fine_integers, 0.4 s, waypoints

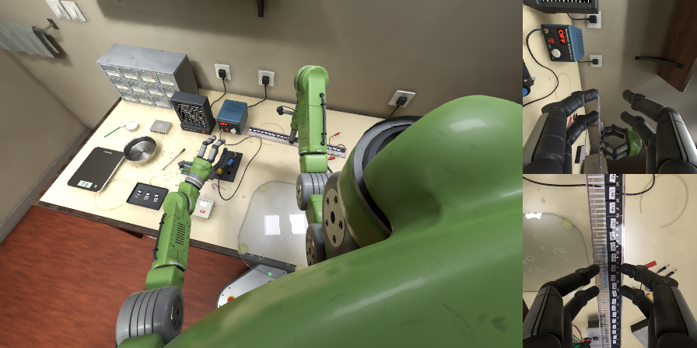R 452 -423 211, -1 0 -100, 66 -75 0, 28, tips 18 -21 144, 18 22 145, -18 22 145, -18 -24 145. L 568 -151 231, 57 -82 0, 0 0 100, 33, tips 18 25 146, 18 -24 147, -18 -24 147, -18 25 147. Head -32 60. Camera 90 -36 842, 42 -26 -87, -52 -85 0
45174,-42317,21121,29364,11122,-126,2780,1843,-2139,14422,1842,2241,14508,-1842,2249,14501,-1842,-2429,14514,56782,-15055,23141,15154,4755,4767,3324,1842,2476,14641,1842,-2448,14653,-1842,-2448,14654,-1842,2450,14654,-5516,10523

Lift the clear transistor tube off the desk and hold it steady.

53386,-33560,22222,29417,10891,-65,1296,1843,-239,13621,1842,-907,12960,-1842,-899,12952,-1842,922,12962,56771,-15074,23135,15155,4747,4761,3351,1842,2487,14642,1842,-2478,14661,-1842,-2477,14661,-1842,2478,14660,-5526,10524
